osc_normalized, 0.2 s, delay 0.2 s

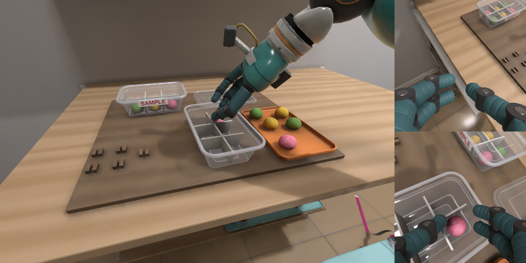R 485 -144 68, 41 43 -80, 87 -46 20, 32, tips 0 -25 146, 12 23 147, -12 24 147. L 433 302 172, 54 -37 -75, -57 -82 -1, 12, tips 0 15 146, 12 -14 147, -12 -14 147. Base. Head -14 36. Camera 192 -22 231, 78 -20 -59, -25 -97 0

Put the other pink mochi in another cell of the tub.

[-0.086, -0.098, 0.085, 0.000, -0.002, -0.014, 0.41, 0.000, 0.000, 0.000, 0.000, 0.000, 0.000, 0.000, 0.000, 0.000, 0.000, 0.000, 0.000, 0.000, 0.000, 0.000, 0.80, 0.000, 0.000, 0.000, 0.000, 0.000, 0.000, 0.000, 0.000, 0.000, 0.000, 0.000, 0.000, 0.000, 0.000]
